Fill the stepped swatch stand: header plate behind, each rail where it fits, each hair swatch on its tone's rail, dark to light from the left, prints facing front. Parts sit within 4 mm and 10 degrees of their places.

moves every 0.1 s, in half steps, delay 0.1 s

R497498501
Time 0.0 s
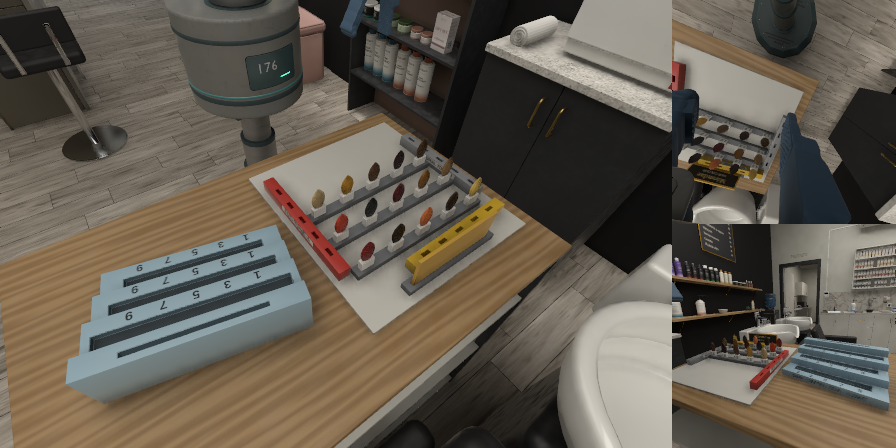C549 R528568449500600499576500565090e473433483

B502495498
B507483493
B513469488
B517459484
B518456483
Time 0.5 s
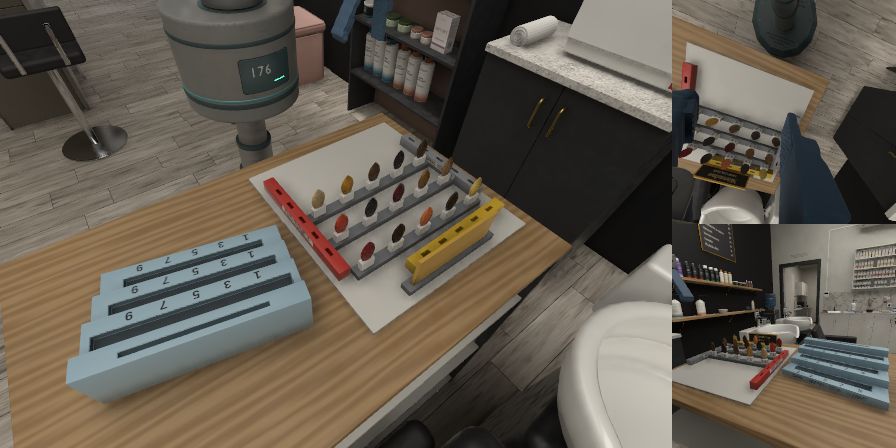C549 R522568438500600499578501563090e470433476

B516461485
B511473490
B505488495
hold
hold
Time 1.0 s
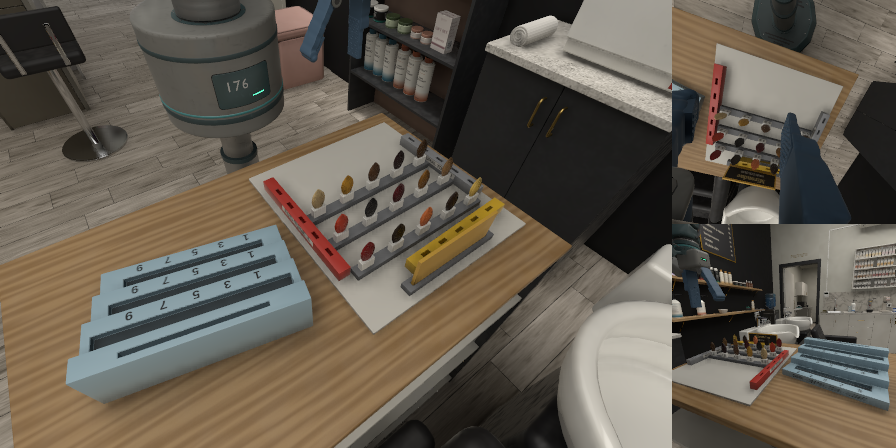C549 R511568421501600500580500559090e459433459

hold
hold
hold
hold
hold
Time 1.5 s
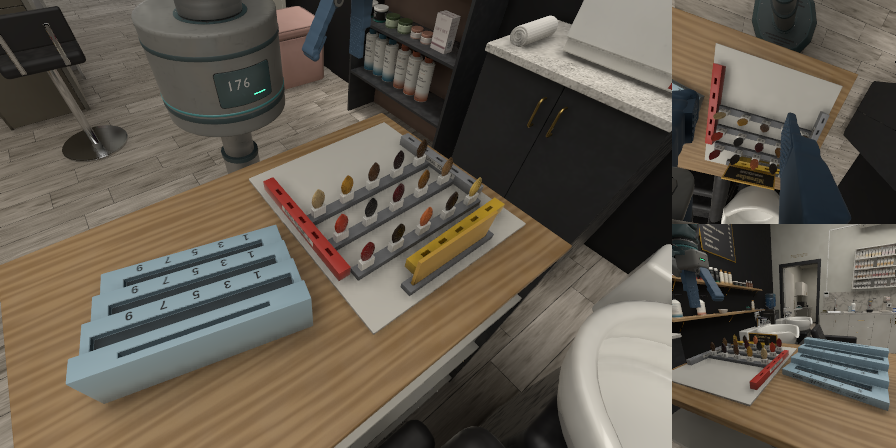C549 R511568421500600499580500560090e460433458

R503504486500492500500
R511514468500482500460
R524528443500470500460
R533536425501460498460
R537540416501454498460
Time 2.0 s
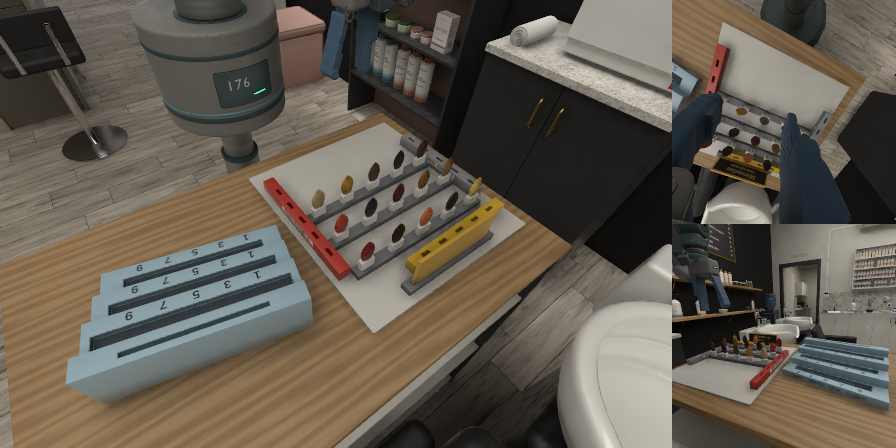C549 R515573412500600500569500572058e464437453

R536542413498452499468
R536542413496450498500
R536542413499450497500
R537542411499452497500
R537542411499452497500
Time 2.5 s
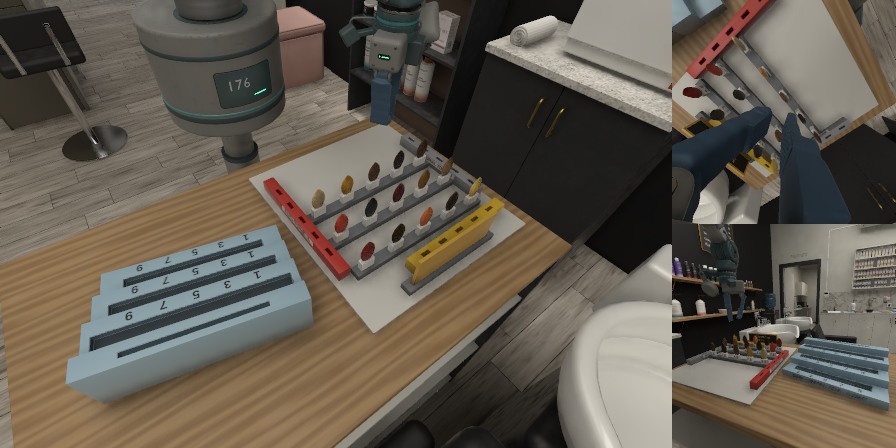C549 R526585389500600501531499595017e476451436

R536542413499450497500
R538540412497450497500
R538540412497452497500
R538542414498452499500
R538542414498452499500
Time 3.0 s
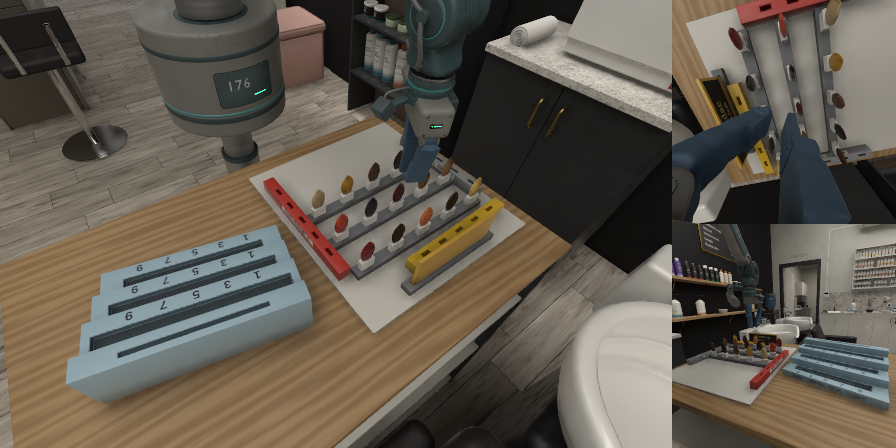C549 R537596365501600501486499599017e484471420

R537542411499452497500
R535540415497454497500
R533536425497458497500
R525524445497468497500
R514514467498480499500
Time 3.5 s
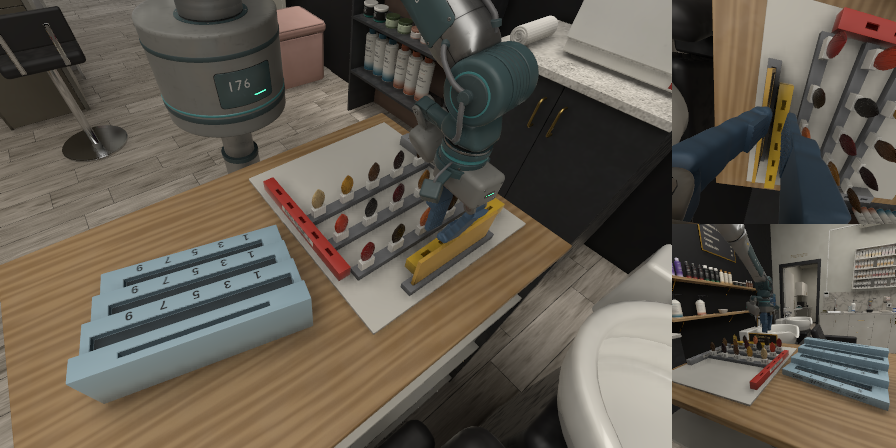C549 R547607343501600502447499585017e490499408

R506504485498490499500
hold
hold
hold
hold
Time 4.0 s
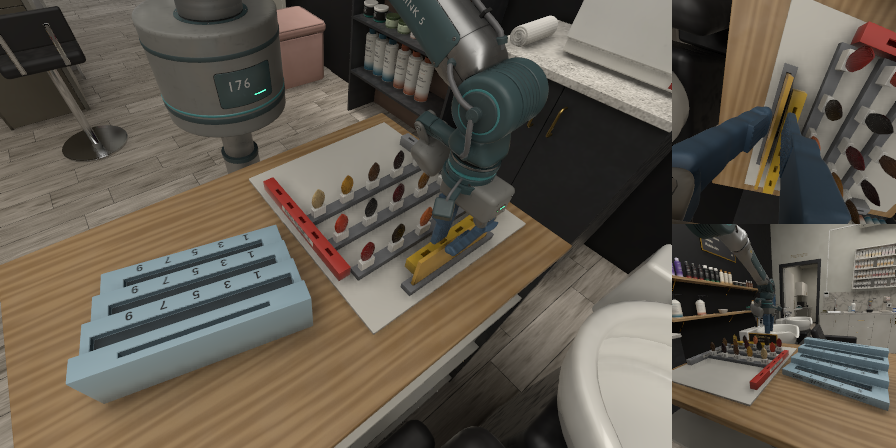C549 R548609340501600501441500581017e491507406

hold
R497494503
hold
hold
R497498503
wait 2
R496500498498502499500
R493504495497504501500
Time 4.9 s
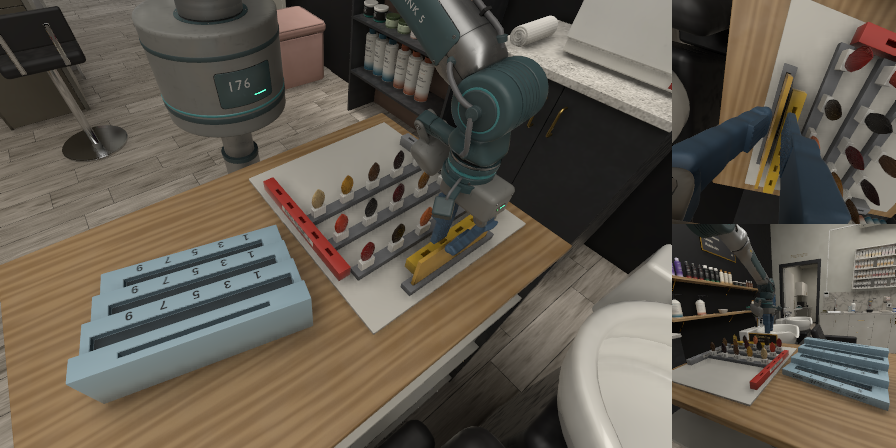C549 R548609340501600501441500581017e491506406

R495512496497502501500
R497520501
R497532503
R497542503
R497542503
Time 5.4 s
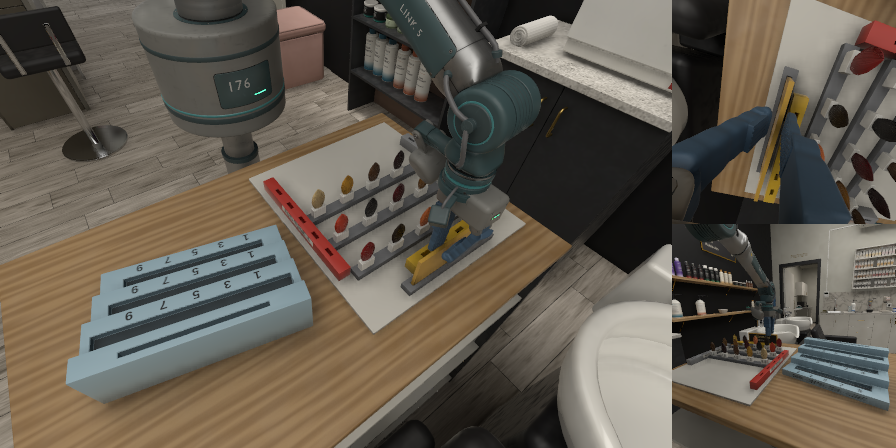C549 R548614339501600499443501582017e491510405

R499530502
R500514500
R500502500
R498498499
hold
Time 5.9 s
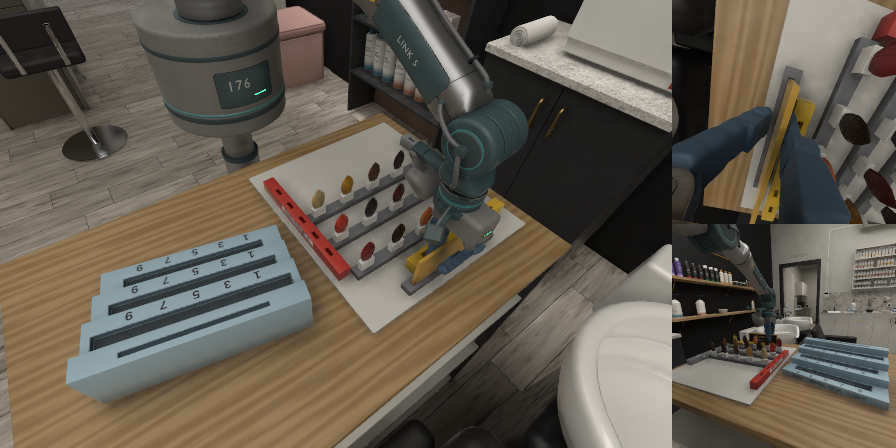C549 R548621338501600500443501582017e491516405

hold
hold
R498496504
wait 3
R496496505500500500483
hold
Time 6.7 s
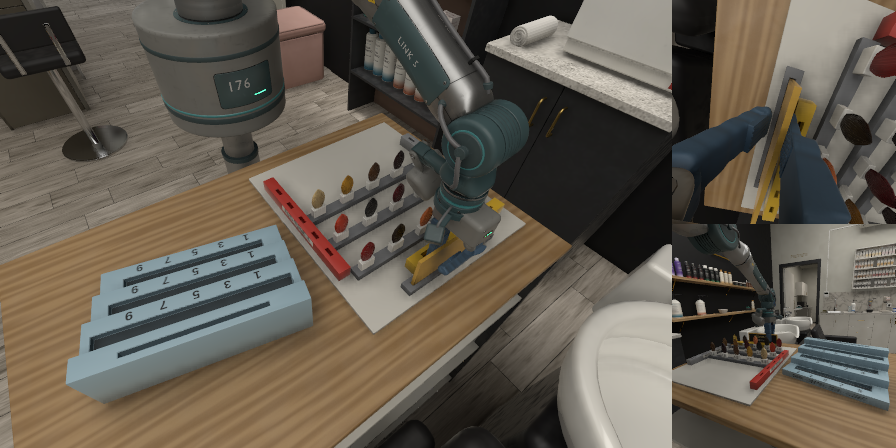C549 R548621338501600499443501582017e491517405

hold
hold
hold
hold
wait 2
R497478503
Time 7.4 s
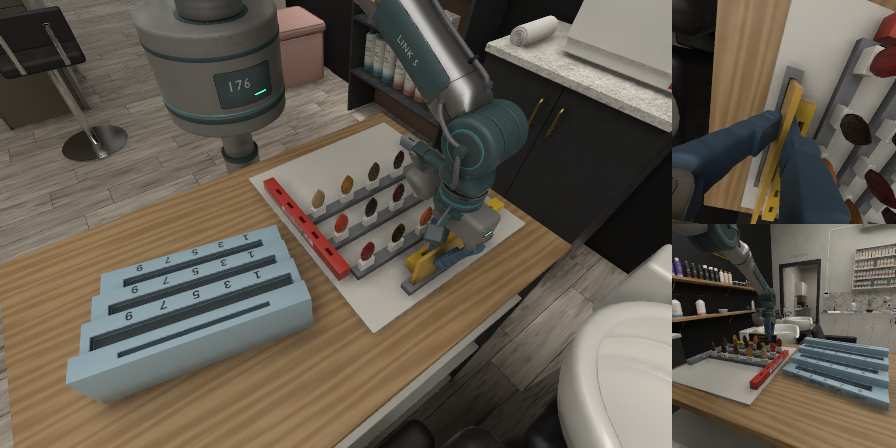C549 R548621338501600499442501582005e491516405

R495458502
R486440498
R471434492500502500500
R439444479500504500500
R412460468502506501500
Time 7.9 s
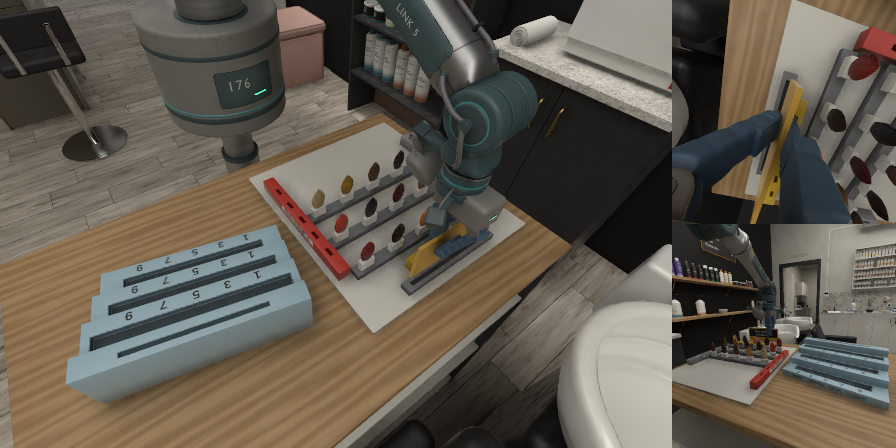C549 R546610337501600499443501582005e489507405

R399470463503506499500
R399470463500506500500
R398468464499506502500
R398468464499506502500
R398474464502508501500
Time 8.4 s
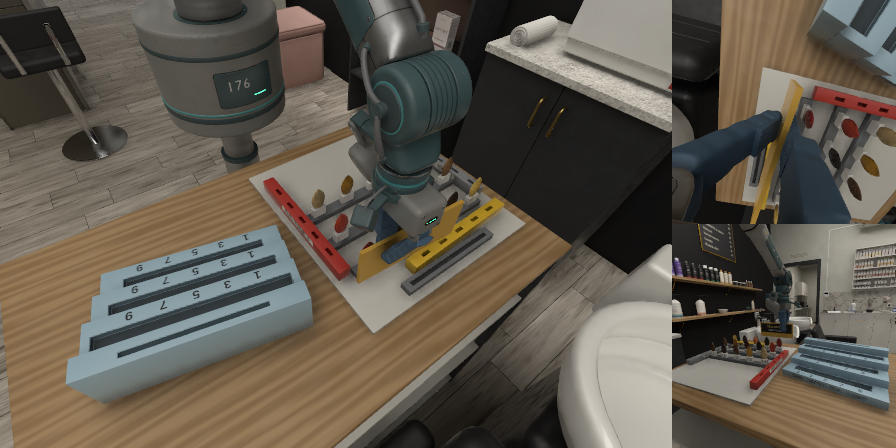C549 R520602327501600499447501585005e476493400

R399480463500508500500
R399488463500506500500
R397490462499506502500
R396494464499506502500
R398494464500506500500
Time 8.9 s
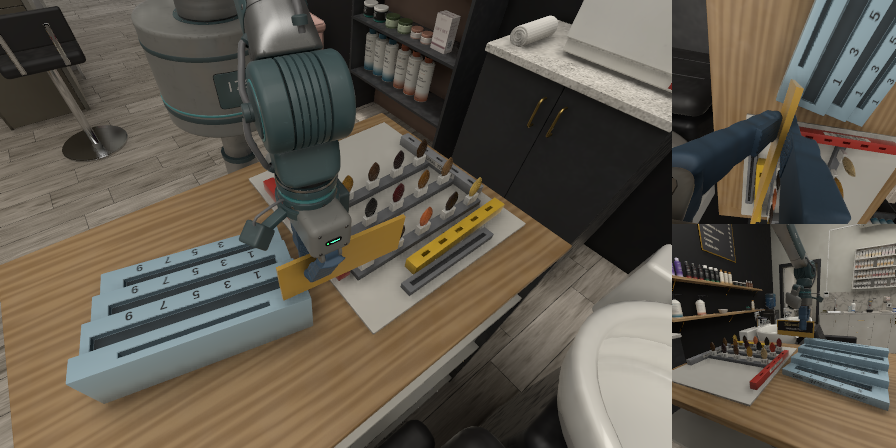C549 R493598316501600500453501588005e461489395

R398494464500508500500
R399492463499508502500
R399492463499506502500
R400494465500506500500
R402498466500506500500
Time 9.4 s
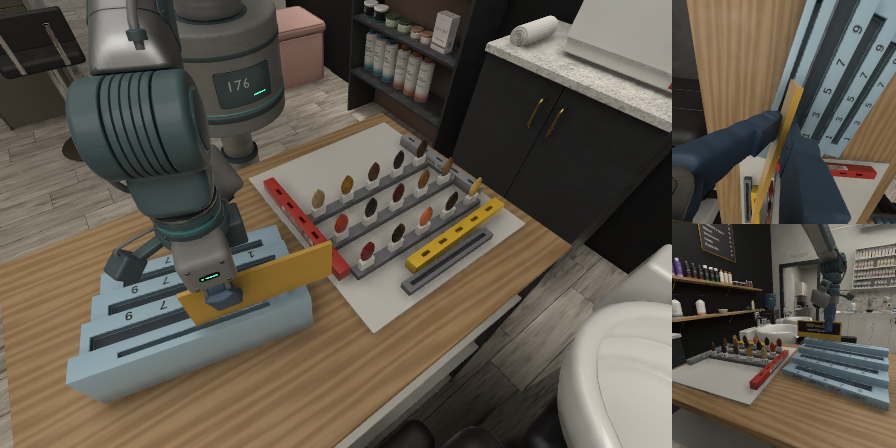C549 R465597305500600500458500591005e446491389

R412500468499506502500
R436506478
R463508489497502501500
R486504498
hold
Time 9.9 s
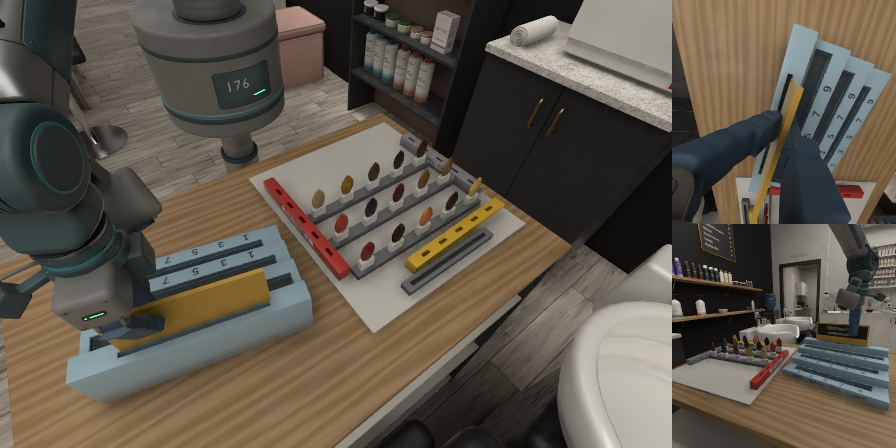C549 R445599297500600500462500593005e436498385

hold
R499484502
R499474502
R500482500500500500500
R499502497
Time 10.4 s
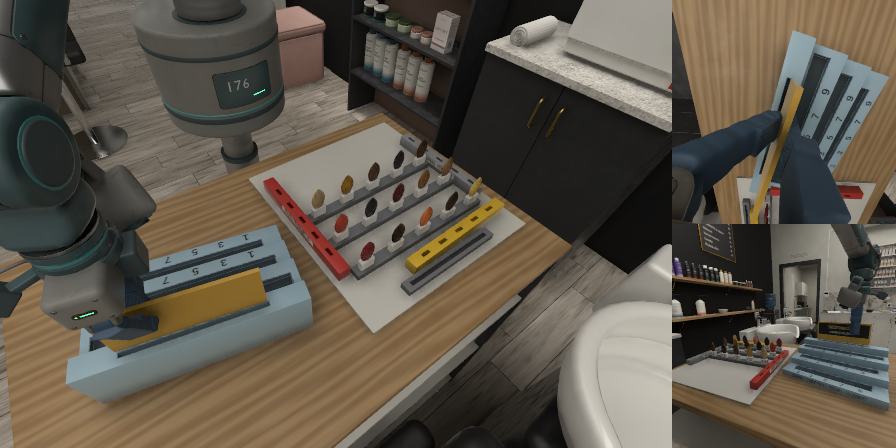C549 R444596297500600499463500593005e435497386

hold
hold
hold
hold
hold
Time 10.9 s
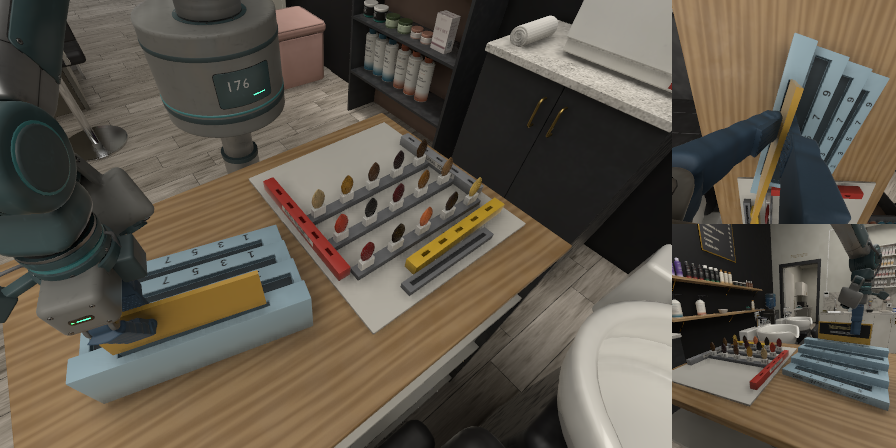C549 R444597296500600500463500593005e435499385

hold
R501498503
hold
hold
R502496505
hold
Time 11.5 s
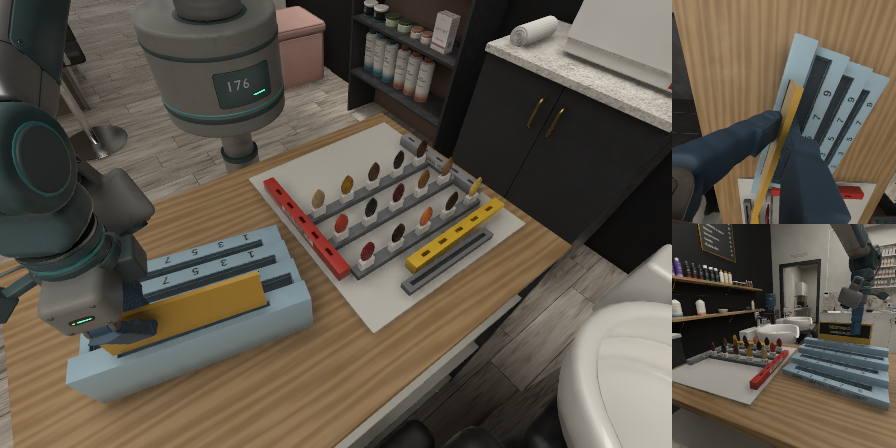C549 R444597296500600500463500593005e435500385

hold
R500498504
R502500505
R504504506499498497500
R504506506
R500506504500500500500
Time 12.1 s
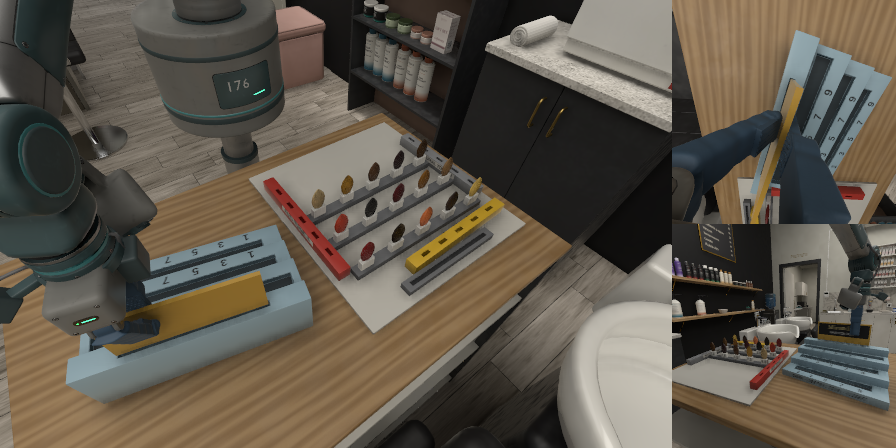C549 R445598296501600500462501593005e436499385

R500508504
R500508504
R500508504
R500506504
R500506504
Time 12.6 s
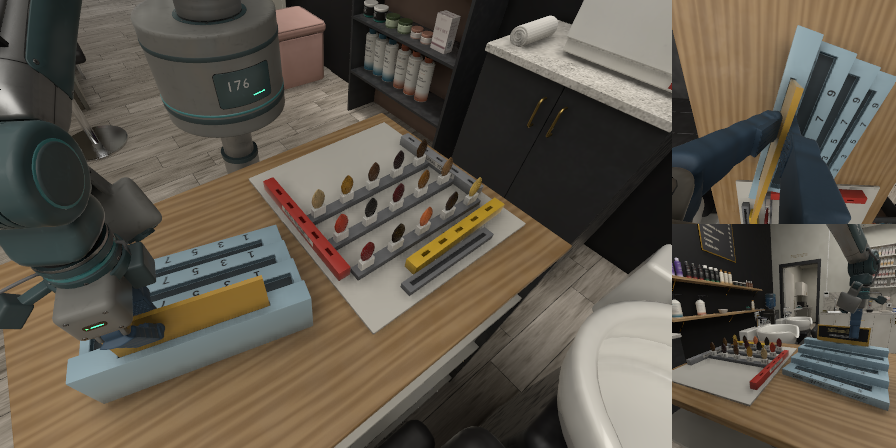C549 R445601296500600500462500593005e436501384

R501504503
hold
R500498504
hold
hold
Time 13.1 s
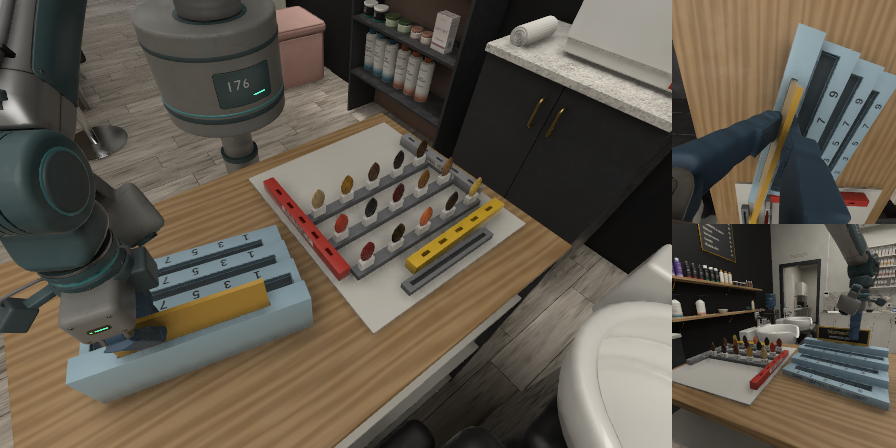C549 R445603296500600500462500592005e436502384

R500498504500500500510
hold
hold
hold
hold
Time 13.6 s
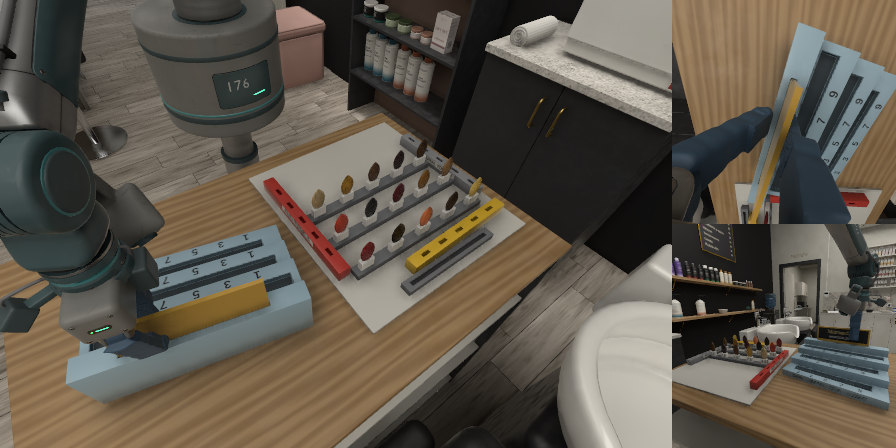C549 R445603296500600500462500592016e436502384

hold
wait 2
R498480506
R499458508
R499430508
R506416511500500500518
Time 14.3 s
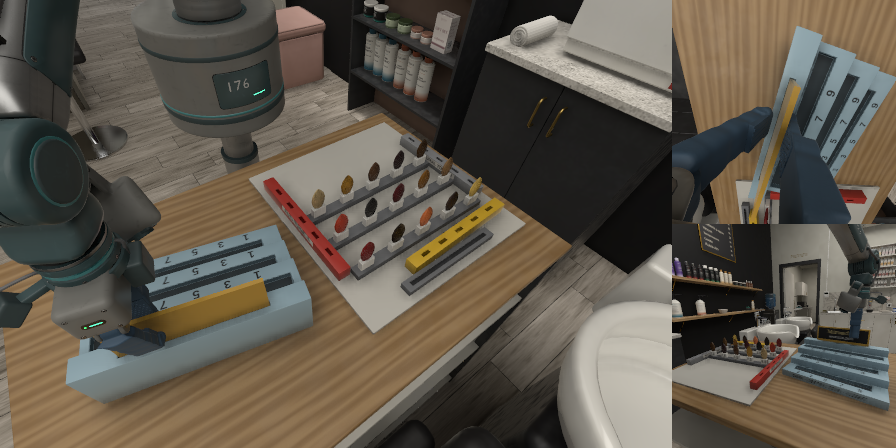C549 R445599296501600500462501592016e435499385

R531422519500498500500
R561446531500496500500
R583476541502494501500
R592496544502492501500
R593512547500492500500
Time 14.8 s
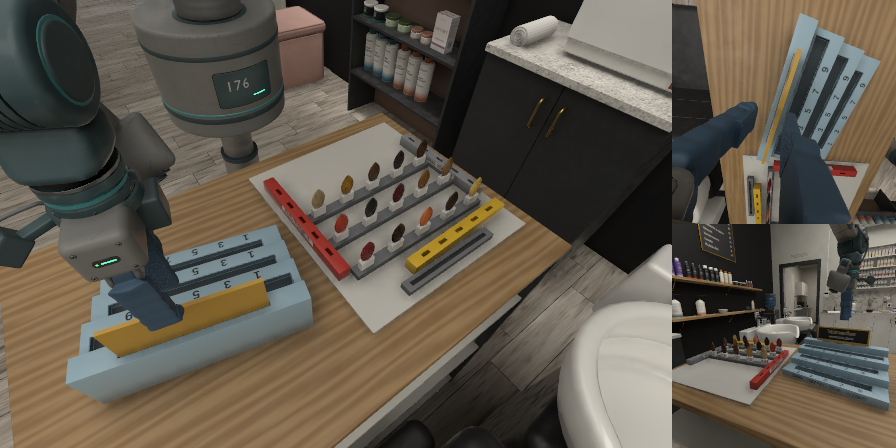C549 R456584302501600499460501591034e441486390

R592516549500492500500
R592518551500494500500
R592518551501494498500
R592520551501492498500
R592520551500492500500
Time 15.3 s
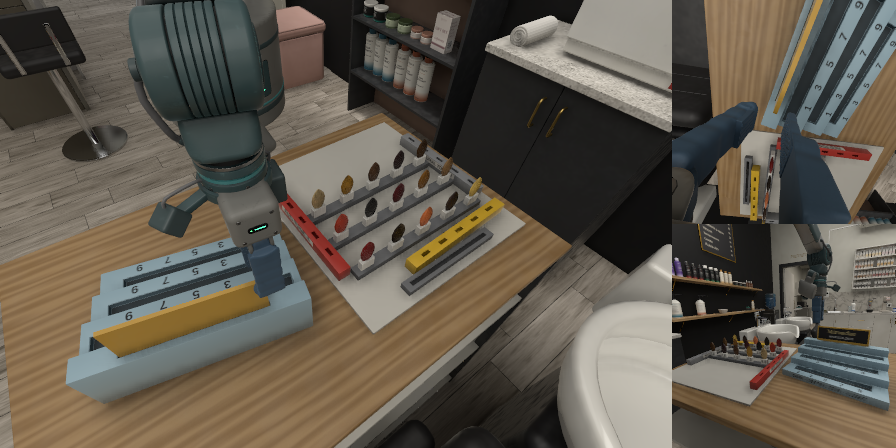C549 R481589314500600500453500589034e454481396

R592520549500494500500
R592520551501492498500
R592520551499492497500
R592520551498494499500
R592518549500494500500
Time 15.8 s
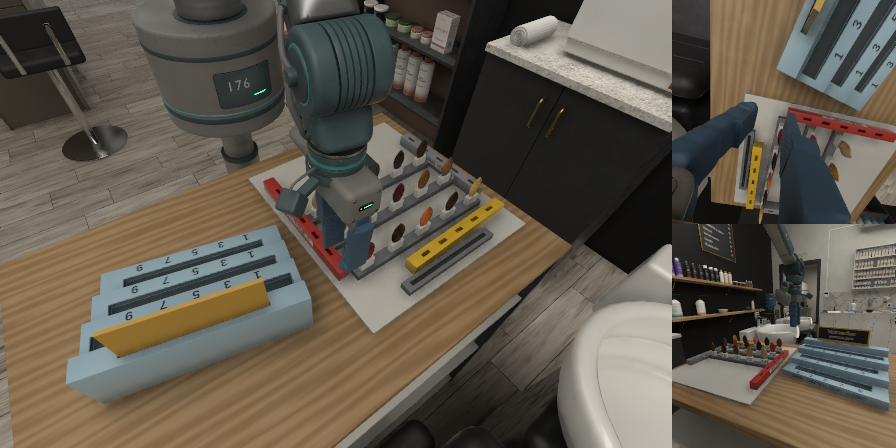C549 R506595327501600500447501585034e468482401

R592520549500492500500
R591520548501492498500
R588522549501492498500
R579528543
R567540536498496499500
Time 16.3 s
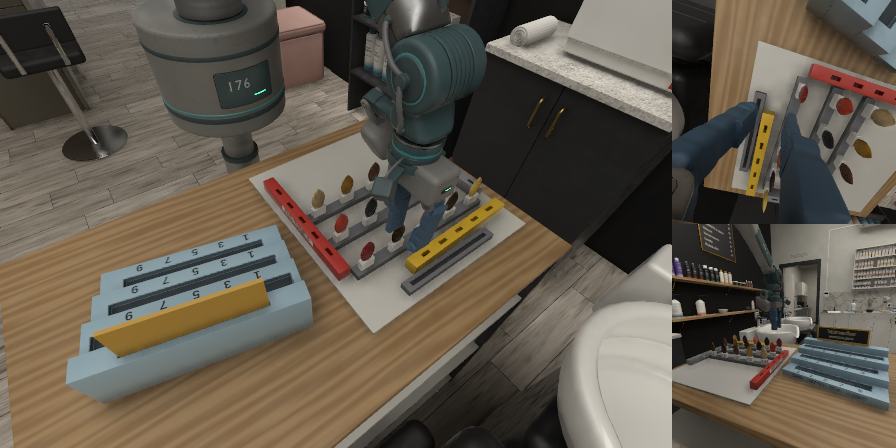C549 R531601340500600500442500581034e482488406

R538558522498496499500
R513572510
R497562501501500498500
R496540500
R497514501
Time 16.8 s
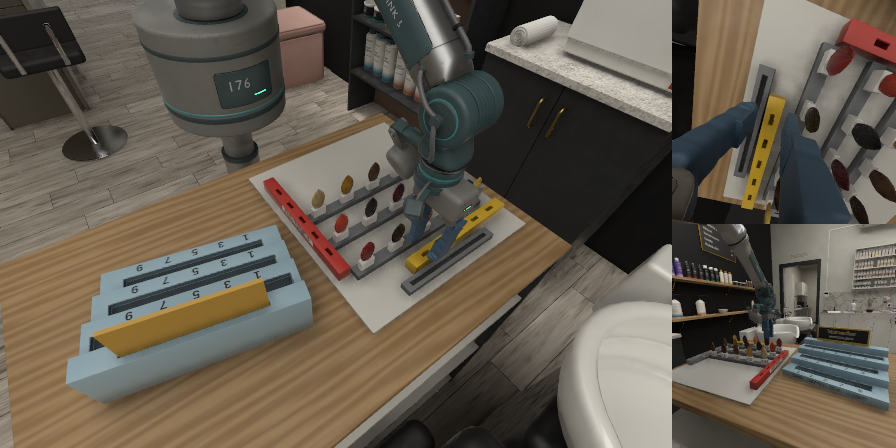C549 R540617345500600499440500580034e489500407

R497502503
hold
hold
hold
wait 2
R496498500
